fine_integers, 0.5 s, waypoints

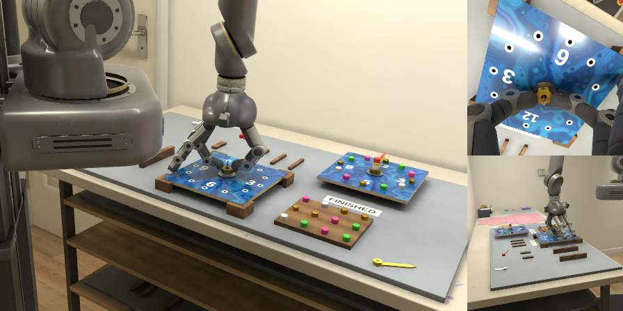R 350 260 55, 0 0 -100, -90 43 0, 17, tips 0 -23 158, 30 111 168, 0 17 160, -30 110 167. Base. Camera 70 -727 487, 27 89 -36, 96 -26 6
34976,26010,5456,-16728,26586,23,1665,0,-2260,15771,3034,11066,16784,0,1735,15961,-3034,11028,16742,0,0,0

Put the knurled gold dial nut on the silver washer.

35162,26116,5319,-334,31405,35,149,0,-2058,15680,3034,11057,16792,0,1464,15901,-3034,11033,16736,30,0,-1
